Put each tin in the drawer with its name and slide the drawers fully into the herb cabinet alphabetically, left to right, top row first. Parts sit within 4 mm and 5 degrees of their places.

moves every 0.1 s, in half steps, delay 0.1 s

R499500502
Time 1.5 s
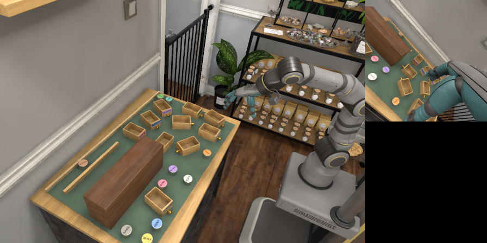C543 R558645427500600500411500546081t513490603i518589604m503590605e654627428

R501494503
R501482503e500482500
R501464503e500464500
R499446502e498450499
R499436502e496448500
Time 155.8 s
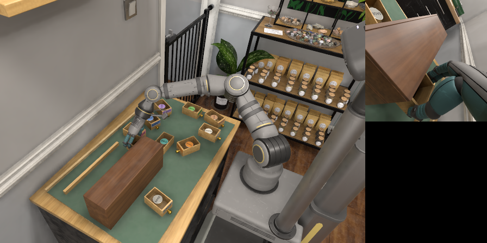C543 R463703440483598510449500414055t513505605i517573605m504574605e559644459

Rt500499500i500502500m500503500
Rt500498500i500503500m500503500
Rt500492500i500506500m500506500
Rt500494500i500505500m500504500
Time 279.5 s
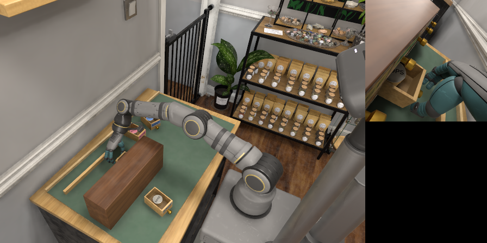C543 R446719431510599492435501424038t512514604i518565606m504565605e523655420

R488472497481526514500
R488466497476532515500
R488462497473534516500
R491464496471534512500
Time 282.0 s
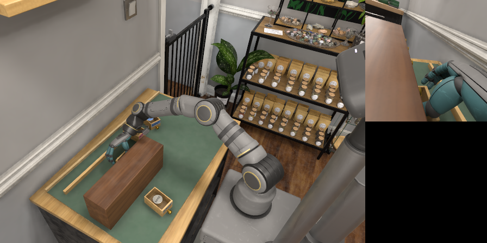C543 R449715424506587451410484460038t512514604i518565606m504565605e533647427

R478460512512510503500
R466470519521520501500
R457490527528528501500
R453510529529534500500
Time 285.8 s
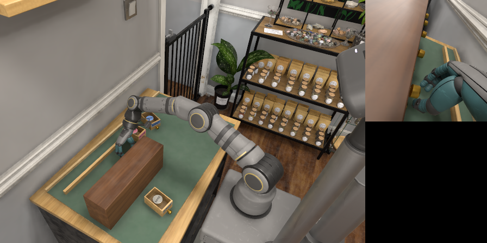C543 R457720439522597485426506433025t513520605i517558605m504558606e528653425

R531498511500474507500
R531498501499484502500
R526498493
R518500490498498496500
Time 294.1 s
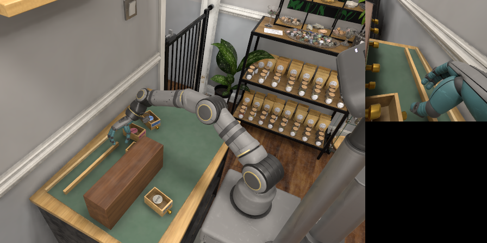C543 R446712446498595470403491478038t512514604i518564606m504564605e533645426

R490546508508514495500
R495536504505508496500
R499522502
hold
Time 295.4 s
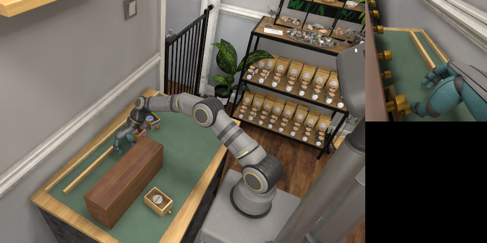C543 R455720441519590462402514485037t512515604i518564606m504564605e531646424

R509500497
hold
hold
R498498503500498500500t502495501i500502500m500502500
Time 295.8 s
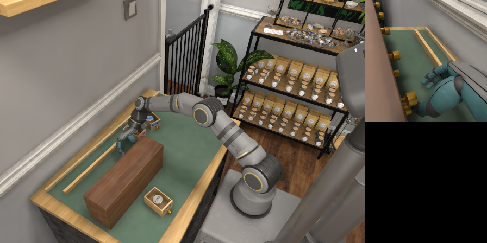C543 R456720440522589460403517485036t511516604i518564606m504564605e531645424

R493494510503496502500t502488501i500508500m500508500
R492488519507490507500t503481500i500513500m500513500
R494484527511482512500t502477498i500514500m500514500
R503484533514474519500t501484498
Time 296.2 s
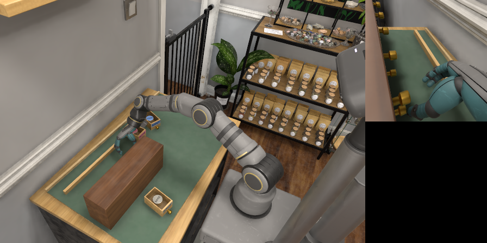C543 R455719442521590463403515481057t513504605i518574606m504573606e530647424

R510484535516468523500t499496500
R517486537517466525500t499504501
R518486535516466527500
R518490535516464527500
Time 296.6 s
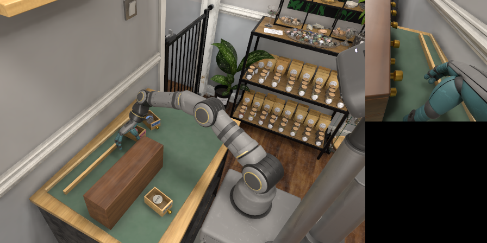C543 R457717448515596475407505464072t513496604i518580606m504580605e532647427

R519492534513464528500
R517496533510466528500
R516498530507468526500
R514498526506474520500
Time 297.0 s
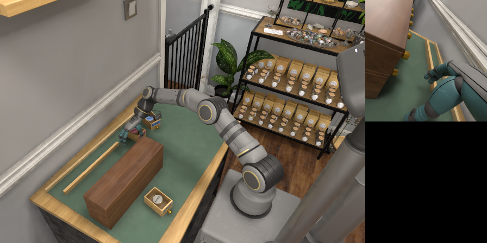C543 R460716455501599485418492444070t513498605i518580606m504580605e536649431

R510498518503482514500
R505498510502490508500
hold
hold
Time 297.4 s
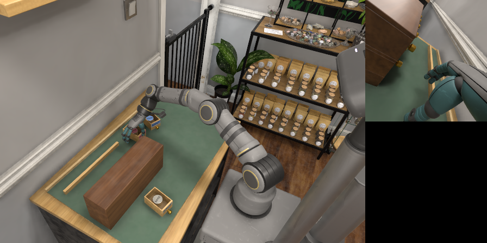C543 R461716458496599487424488436070t513498605i518580606m504580605e537652433

hold
B500499500
B500492500
B500478500
B500462500
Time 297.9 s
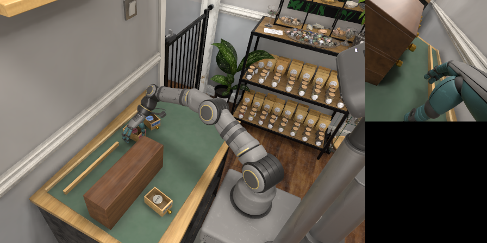C543 R461716459496599487424488436070t513498605i518580606m504580605e539652436

B500450500
B500443500
B500441500
B500444500
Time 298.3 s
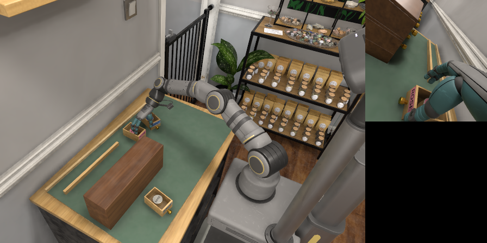C543 R471716478496599487424488437070t513498605i518580606m504580605e549652456

B500452500
B500464500
B500479500
hold
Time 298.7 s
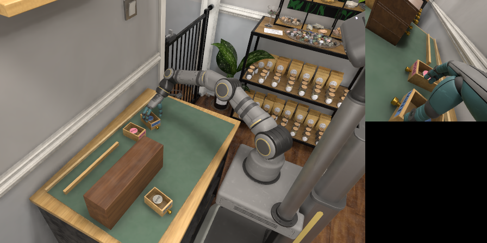C543 R479716495495599486424488437070t513498605i518580606m504580605e556652470

hold
hold
hold
hold
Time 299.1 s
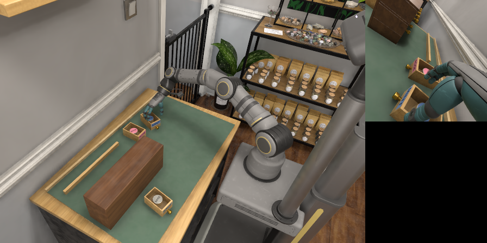C543 R479716495496599487424488437070t513498605i518580606m504580605e556652470

R500514500
R499528502
R499542502
R499546502
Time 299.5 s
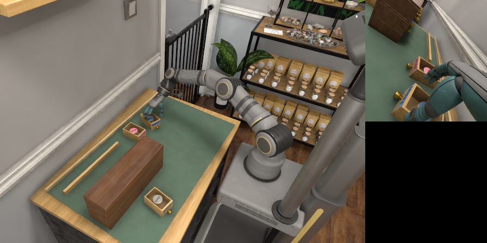C543 R479719495496599487424488437070t513498605i518580606m504580605e555654470

R500538500
R500526500
R500514500
hold
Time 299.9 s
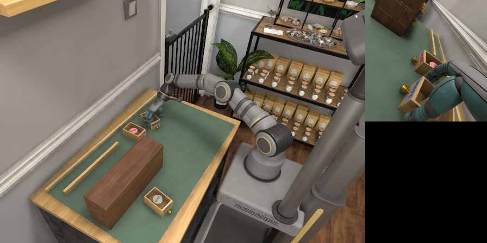C543 R479725495496599487424488437070t513498605i518580606m504580605e554657471

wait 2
Rt500502500i500499500m500498500
Rt500504500i500496500m500495500
hold
Rt500504500i500496500m500495500
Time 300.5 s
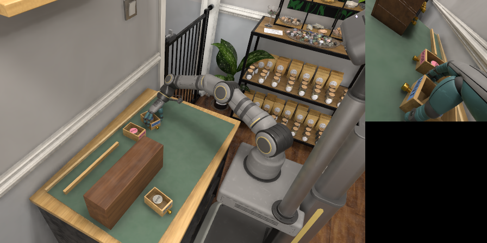C543 R479726495496599487424488437065t513500605i518578606m504577605e554657471

Rt500504500i500496500m500495500
Rm500495500
Rt500504500i500496500m500500499
Rt500499500i500496500m500501500
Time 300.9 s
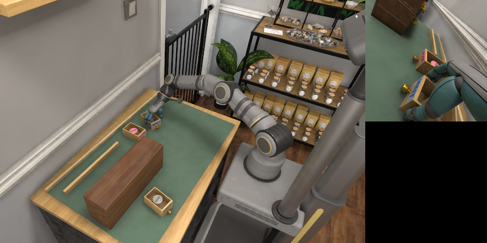C543 R479726495496599487424488437057t513504605i518574606m504573606e554657471

hold
Rt500504500i500498500m500498500
Rt500515500i500494500m500494500
Rt501524498i499488499m500491499
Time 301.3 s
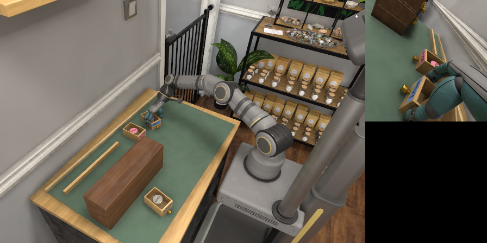C543 R479726495496599487424488437057t513503605i518572606m504574605e554657471

R500498500t501524497i499486499
R501494498501498503500t501524497i499485499m500491499
R501490498504500505500i500484498m500490498
R498482499506504506500
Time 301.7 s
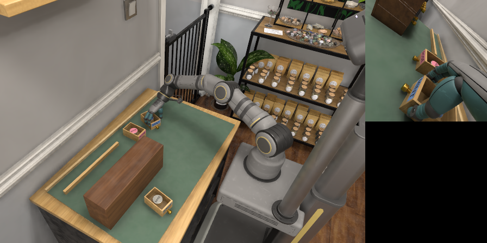C543 R479725495495599487424488436053t513507605i517572606m503573605e554657471

R498476499507510504500
R496472500505520503500
R494474498502530501500
R492480497500540500500
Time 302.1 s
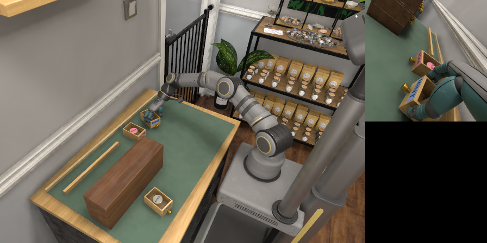C543 R478721495492599491420488442053t513506605i518571605m503572605e558648470

R489486498499544502500
R489488498500546500500
R489488498500546500500
R489488498500548500500
